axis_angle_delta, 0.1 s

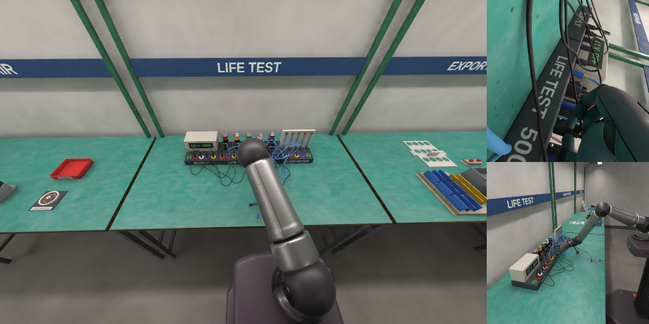R 744 112 63, 92 -4 -39, 7 99 7, 0, tips 16 35 106, 18 56 110, 7 45 63, -10 43 56, -22 42 51. Base. Camera 21 152 782, 67 -2 -74, -3 -100 0

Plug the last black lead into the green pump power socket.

position: 0.0 0.0 -0.1; rotation: -0.94 0.13 -0.31 0.3; gripper: 0.3; thumb: -0.1 -0.3 0.0; index: -0.1 0.3 0.0; middle: 0.0 0.0 0.0; ring: 0.0 0.0 0.0; little: 0.0 0.0 0.0
